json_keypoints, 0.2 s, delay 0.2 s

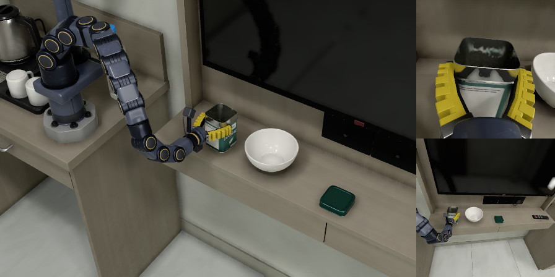R 438 163 92, 9 99 -6, 100 -9 0, 64. Camera 1220 -882 1226, -45 58 -67, 81 58 -4
{"arm": {"points": [427.1, 44.1, 99.1, 396.7, 167.3, 91.9, 480.1, 159.4, 91.6]}}

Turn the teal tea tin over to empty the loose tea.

{"arm": {"points": [427.6, 48.2, 137.5, 401.9, 166.7, 105.2, 475.3, 159.6, 104.8]}}
